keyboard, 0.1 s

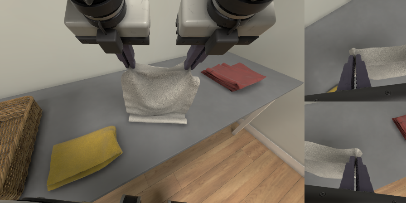R 109 151 297, 1 80 60, 100 -1 -1, 5. L -67 155 312, 2 80 59, 100 1 -4, 5. Base. Head 6 46. Camera 1235, 0 72 70, 100 0 0

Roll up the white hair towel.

R> d1 r1 s1 z2 L> r1 s2 z2
